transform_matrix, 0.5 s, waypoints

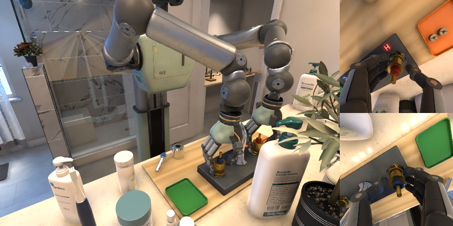R 558 -90 83, -3 -7 -100, -43 -90 8, 41, tips 0 -30 145, 23 28 146, 0 28 147, -23 28 146. L 560 112 84, -6 -6 -100, 65 75 -8, 41, tips 0 30 145, 23 -28 147, 0 -28 146, -23 -28 147. Base. Camera 863 -468 467, -77 48 -41, 53 85 -1
right matrix: 0.904 -0.426 -0.033 0.558 -0.427 -0.902 -0.068 -0.090 0.000 0.076 -0.997 0.083; gripper: 0.041; thumb: 0.000 -0.030 0.145; index: 0.023 0.028 0.146; middle: 0.000 0.028 0.147; ring: -0.023 0.028 0.146
left matrix: -0.757 0.650 -0.059 0.560 0.653 0.755 -0.061 0.112 0.005 -0.085 -0.996 0.084; gripper: 0.041; thumb: 0.000 0.030 0.145; index: 0.023 -0.028 0.147; middle: 0.000 -0.028 0.146; ring: -0.023 -0.028 0.147
base: 0.000 0.000 0.000

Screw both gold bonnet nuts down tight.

right matrix: 0.804 0.593 0.054 0.557 0.595 -0.801 -0.061 -0.091 0.007 0.081 -0.997 0.083; middle: 0.000 0.029 0.147; ring: -0.023 0.028 0.147
left matrix: -0.931 -0.364 0.024 0.558 -0.365 0.929 -0.066 0.113 0.002 -0.071 -0.998 0.083; middle: 0.000 -0.029 0.146
